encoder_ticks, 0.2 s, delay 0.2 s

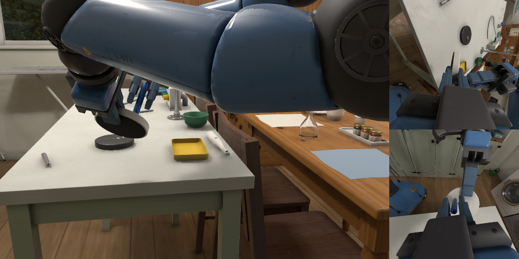R joints 7 50 30 53 -103 -137, 633 -113 160, -23 81 -54, 81 47 36, 23. L joints -13 25 76 39 -69 21, 650 -51 143, 34 -68 -65, 6 -67 74, 15. Torso joints 765. Camera 287 417 266, 39 -88 -26, -91 -41 0
2132,2614,2394,2650,871,492,23,1900,2334,2909,2492,1260,2292,15,765

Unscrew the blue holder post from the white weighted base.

2157,2468,2634,2744,923,1032,23,1902,2329,2917,2500,1260,2291,0,765
